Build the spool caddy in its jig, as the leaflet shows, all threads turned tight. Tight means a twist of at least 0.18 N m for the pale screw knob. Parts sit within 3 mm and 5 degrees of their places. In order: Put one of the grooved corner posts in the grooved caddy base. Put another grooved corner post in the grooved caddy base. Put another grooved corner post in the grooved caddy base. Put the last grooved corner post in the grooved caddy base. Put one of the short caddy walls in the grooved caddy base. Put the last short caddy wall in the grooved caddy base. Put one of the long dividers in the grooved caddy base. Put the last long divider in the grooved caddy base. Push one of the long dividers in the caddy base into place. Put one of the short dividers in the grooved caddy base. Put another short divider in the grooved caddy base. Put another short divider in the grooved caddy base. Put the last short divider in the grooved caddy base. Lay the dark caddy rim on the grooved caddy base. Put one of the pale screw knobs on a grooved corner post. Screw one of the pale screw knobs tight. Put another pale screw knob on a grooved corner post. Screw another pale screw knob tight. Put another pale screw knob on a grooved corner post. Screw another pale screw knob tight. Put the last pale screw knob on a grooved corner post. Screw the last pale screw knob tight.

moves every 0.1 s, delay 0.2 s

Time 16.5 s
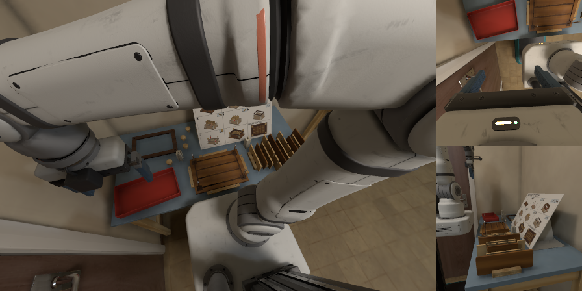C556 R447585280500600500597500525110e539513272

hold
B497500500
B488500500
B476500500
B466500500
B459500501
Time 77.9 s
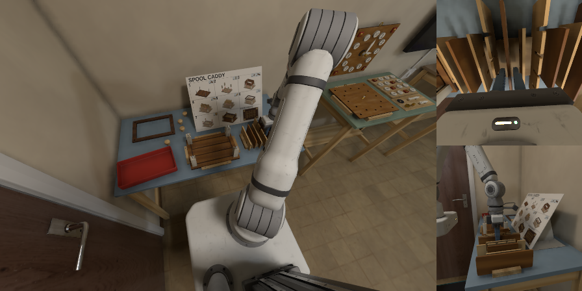C556 R568672384500600500597500525017e550537335

hold
hold
hold
hold
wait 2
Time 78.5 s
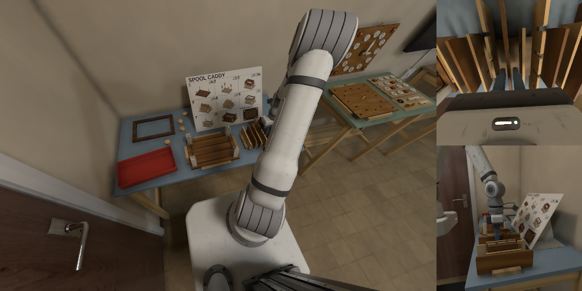C556 R568672384500600500597500525006e550537335

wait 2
R500490500
R500478500
R500465500
R499457500500499500500
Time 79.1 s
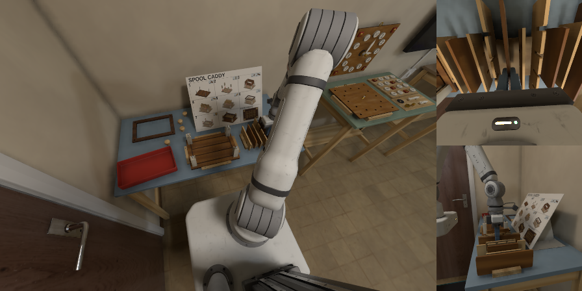C556 R568669384500600500597500525005e549535332

R496456500500497500500
R490461500500495500500
R483473500500491500500
R477484500499487500500
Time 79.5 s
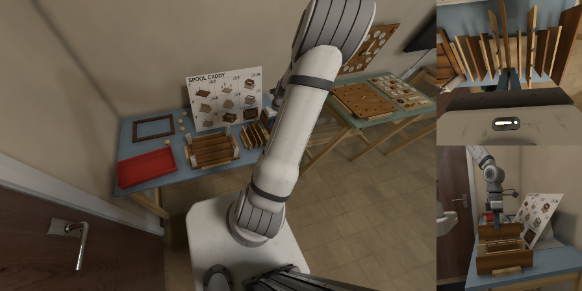C556 R567654384500600500596500527005e545527323

R471492500499483500500
R467495500500481500500
R465495500500480500500
R465494500500479500500
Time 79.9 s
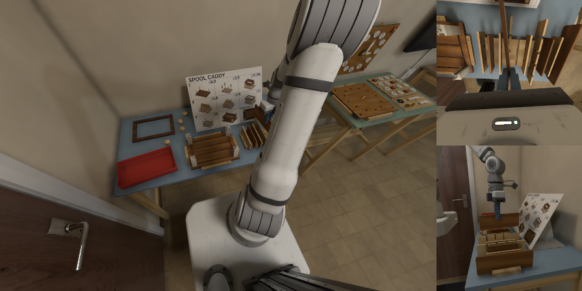C556 R557648384500600499589500546005e539525319

R465494500500479501500
R465494499500480501500
R465494499500480500500
R465495500500480500500
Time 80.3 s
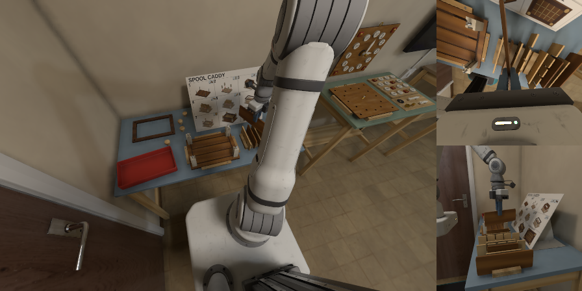C556 R541645384500600499570500572005e533523317

R465495500500479501500
R465494500500480501500
R465493500500480500500
R465494500500480500500
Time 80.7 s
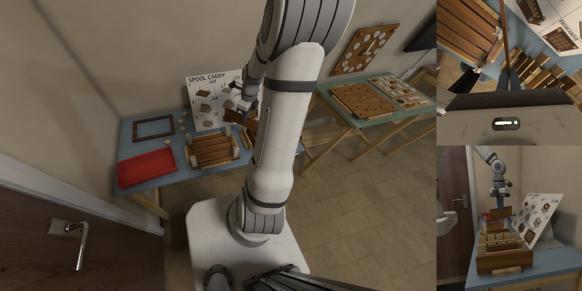C556 R527643384500600499547500589005e527522315

R465495500500479501500
R465495500500480501500
R465494500500480500500
R465494500500480500500
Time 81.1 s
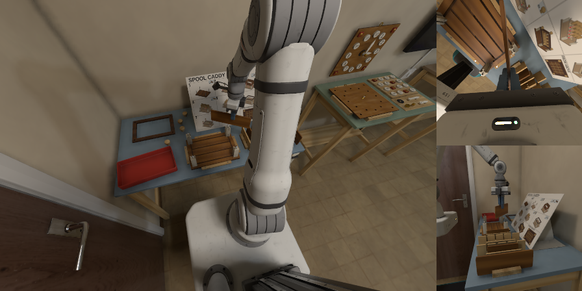C556 R514641384500600500523500597005e522522315

R465494499500480501500
R466494499500480501500
R470496499500483500500
R476499500500486500500
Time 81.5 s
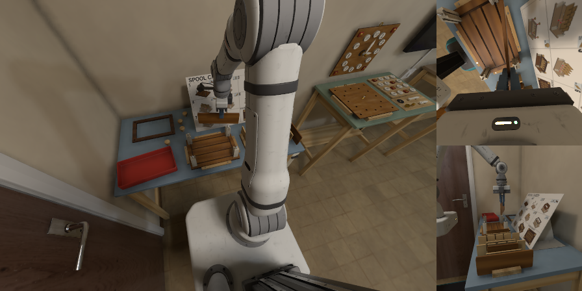C556 R499639384500600500491500600005e517522314

R483509500500490500500
R489519500500493501500
R494525500
R498524500
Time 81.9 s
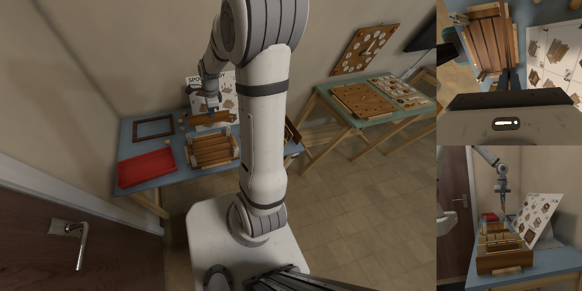C556 R491642384501600500476500597005e513524317

R500517500
R500509500
R500504500
hold
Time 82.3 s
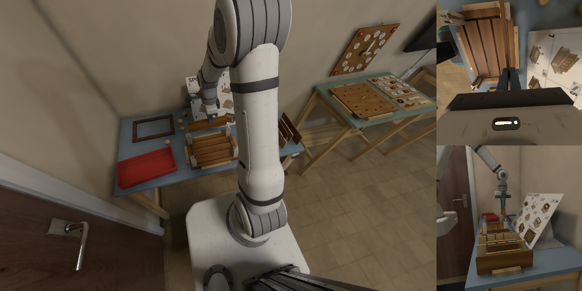C556 R490649384500600500475500597005e512526321

hold
hold
R501501500
R501504500
R501508499
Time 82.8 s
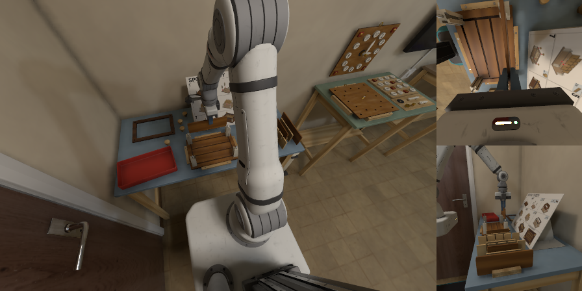C556 R490650384500600500475500597005e512526321

R500511499
R500514499
R500517500
R500522500
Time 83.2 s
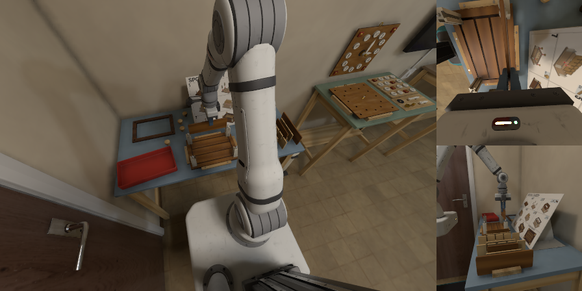C556 R490654384500600500475500597005e511528324

R500525500
R500527500
R500524500
R500518500
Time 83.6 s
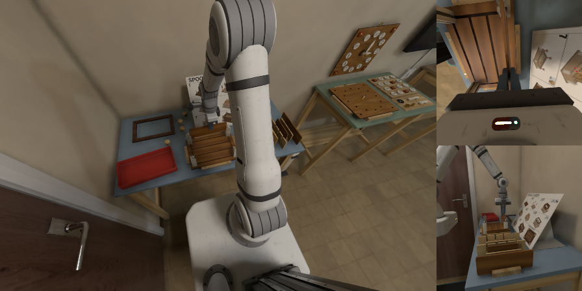C556 R490662384500600500475500597005e509532330

R500512500
R500508500
R500506500
R500504500
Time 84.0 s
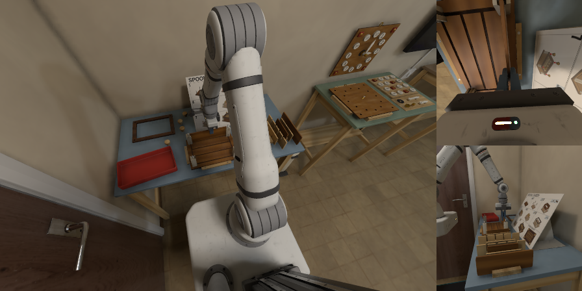C556 R490670384500600500475500597005e508535334

R500503500
hold
hold
hold
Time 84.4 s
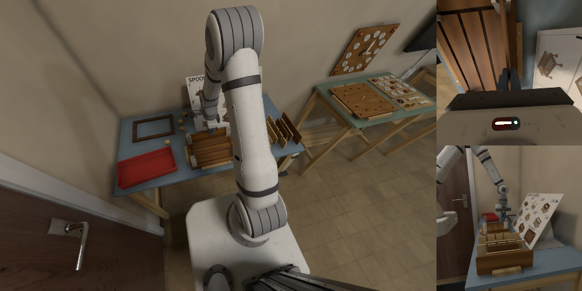C556 R490671384500600500475500597005e507536335

R500500499500500500512
hold
hold
hold
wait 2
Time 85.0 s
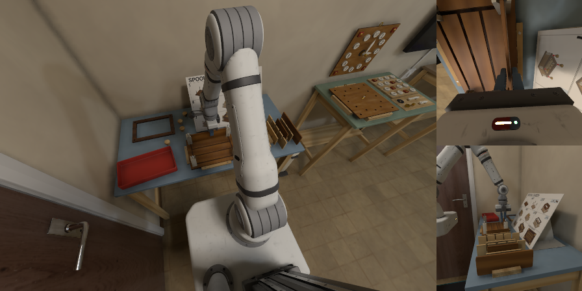C556 R490671384500600500475500597017e507536334

hold
hold
R501490500
R501481500
R500473500
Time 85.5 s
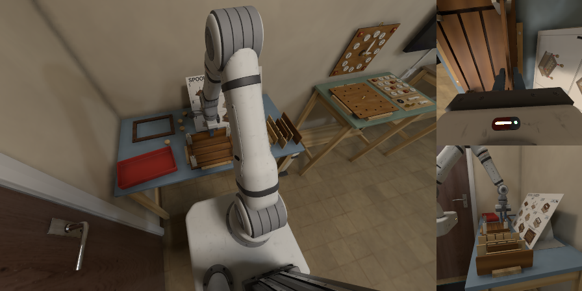C556 R490671384500600500475500597017e508535334

R501472499
R505477495500503500500
R510485488500506500500
R518493478500510500500
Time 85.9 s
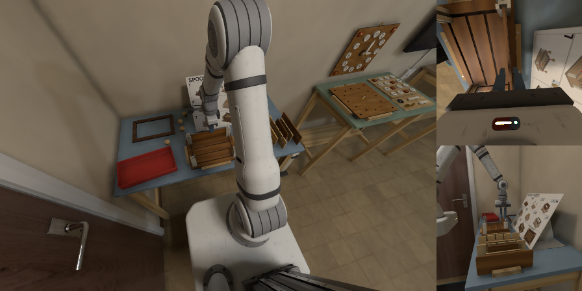C556 R491661384500600500475500597017e510530327

R524497472500513499500
R528498472500517499500
R528498478500519500500
R527498489500520500500
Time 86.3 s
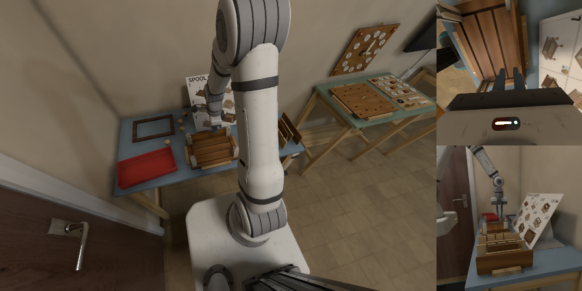C556 R500658373501600500494500600017e515525320

R525499499499519500500
R523499505499519500500
R522499507500520500500
R522498506500520500500
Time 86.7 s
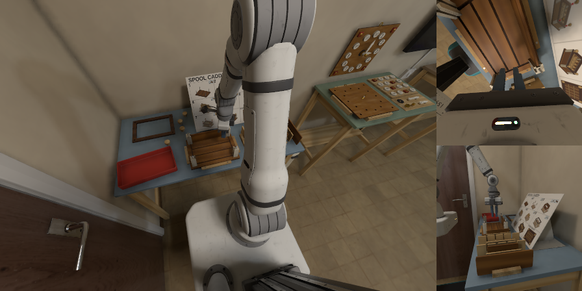C556 R510657371500600500521500598017e520523318

R522498506500520499500
R522498507500520499500
R522498507500519500500
R522498507500519500500
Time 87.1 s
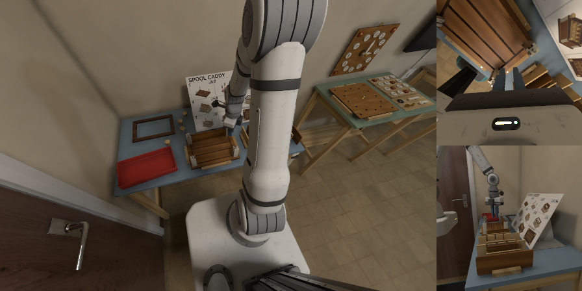C556 R519657374501600500548500588017e524524319

R522498506500520500500
R522498506500520499500
R522498506500520500500
R522498507500519500500
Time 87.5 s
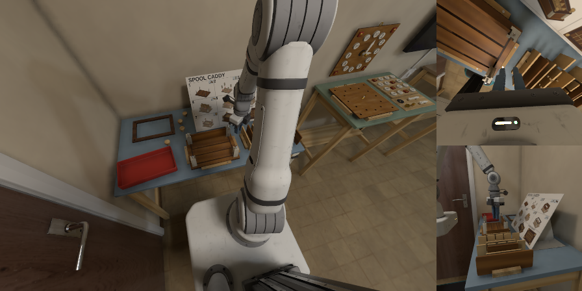C556 R528656377500600499570500572017e528524320

R522499507500519500500
R522499506500519499500
R522498506500520499500
R521498506500518500500
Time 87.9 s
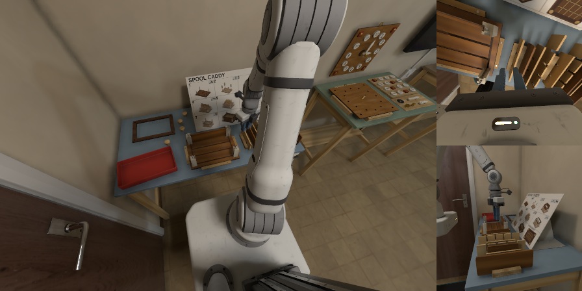C556 R537656379500600499587500550017e532525321

R518499505500516500500
R513503504500512500500
R509508503500508500500
R505514501500504500500
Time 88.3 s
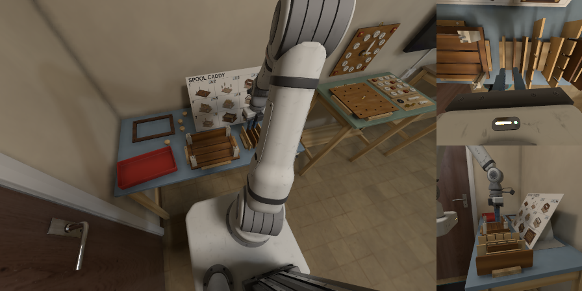C556 R544655382500600499596500529017e535526322

R502516501
R500513500
R500508500
hold
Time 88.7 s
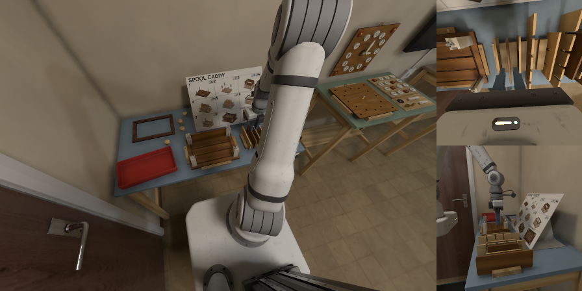C556 R545661382500600499597500526017e537529327

R500501499
hold
hold
hold
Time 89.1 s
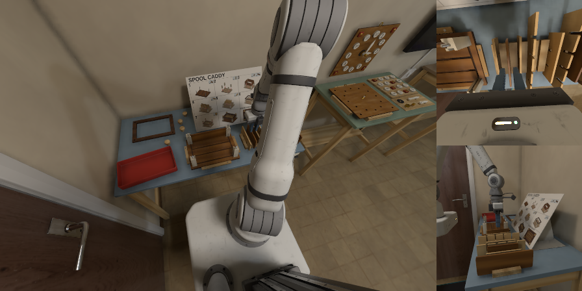C556 R545662382500600499597500526017e537529327

R500506500
R500512500500501500500
R500518500
R500519500
R500518500
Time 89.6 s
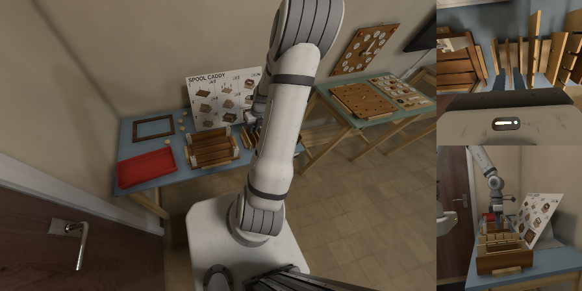C556 R545666382500600499597500525017e537531330

R500514500
R500508500
hold
hold
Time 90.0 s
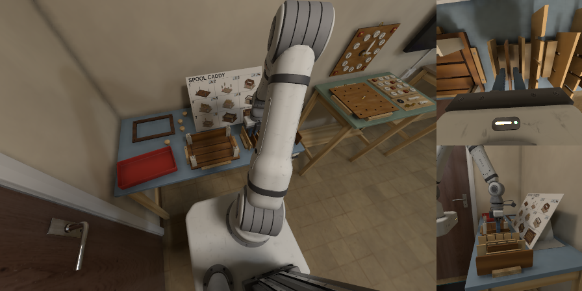C556 R545672382500600499597500525017e538534334

R500500500500500500483
R500500500
hold
hold
hold
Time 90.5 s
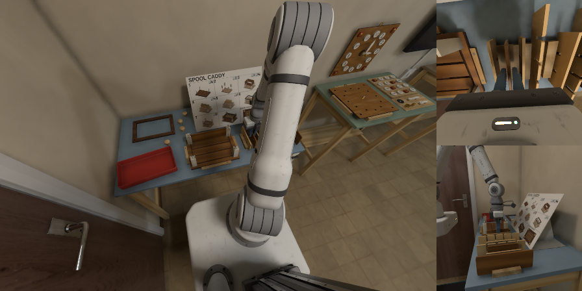C556 R545672382500600499597500525005e538534334

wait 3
R500491500
R500480500
R500467500
R499460499
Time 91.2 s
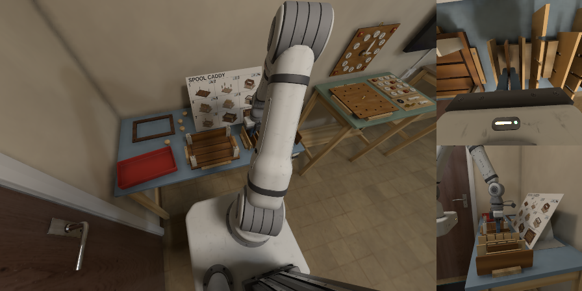C556 R545669382500600499597500525005e537532332

R496458499
R490462497
R480471495
R470480492
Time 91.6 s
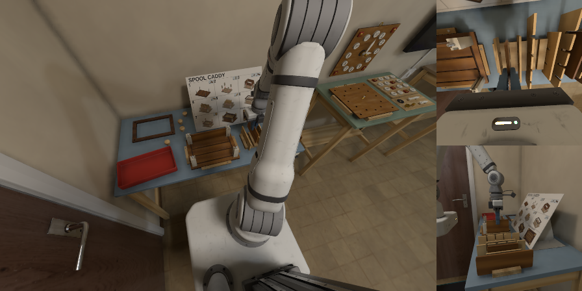C556 R544655382500600499597500525005e535525321

R460488488
R453491487
R449492486
R447492485
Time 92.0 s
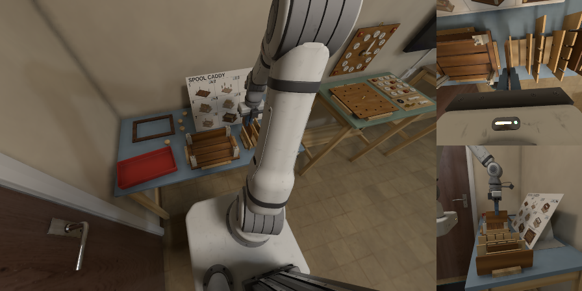C556 R531647378501600499597500525005e528521313

R447492484
R446492484
R446491485
R446492485
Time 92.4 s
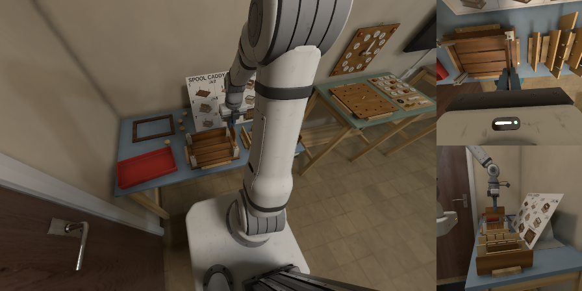C556 R510644372501600499597499525005e521519307

R446492486
R446492485
R448492486
R451492486
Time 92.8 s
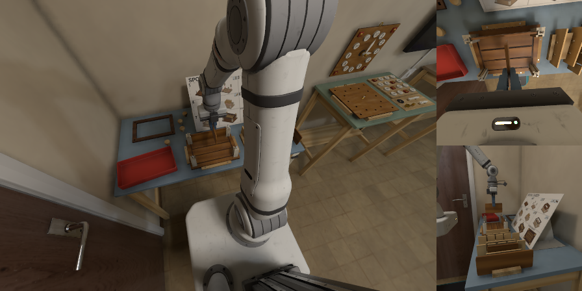C556 R489641366501600499597499525005e514518304

R458495488
R467501491
R478511495
R487520497
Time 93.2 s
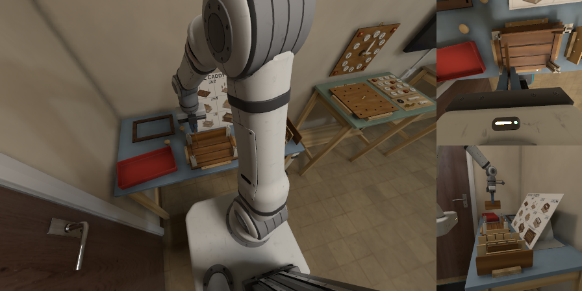C556 R470638361501600499597499525005e508519303

R495524498500500500500
R499522499
R500515500
R500509500
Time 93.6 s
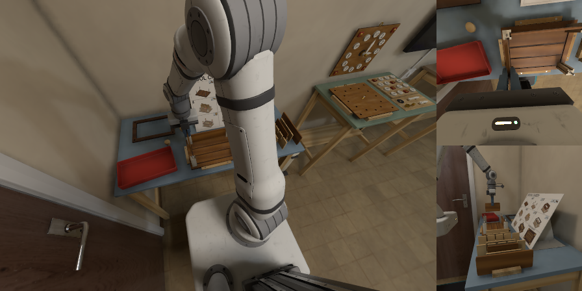C556 R466647359501600499597500525005e503522307

hold
hold
hold
R501503500
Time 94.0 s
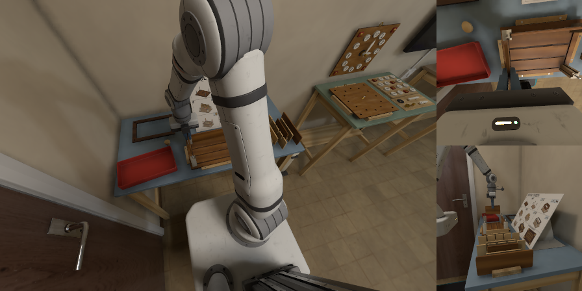C556 R465649359501600499597500525005e502522309

R501506500
R500509500
R500511500
R500514500
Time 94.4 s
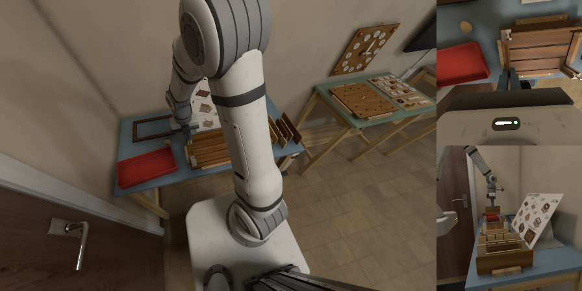C556 R466651359501600499597500525005e502523310

R500516500
R500521500
R500526499
R500527500
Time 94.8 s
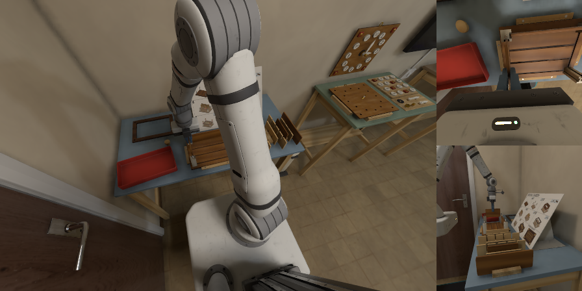C556 R466658359501600499597500525005e499526314

R500525500
R500519500
R500513499
R500507500
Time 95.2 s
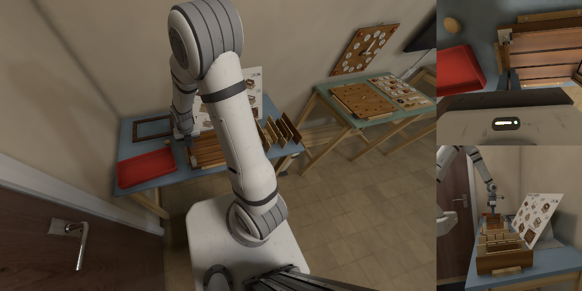C556 R466669359501600499597500525005e494531320

R500505500
R500504500
R500503500
hold
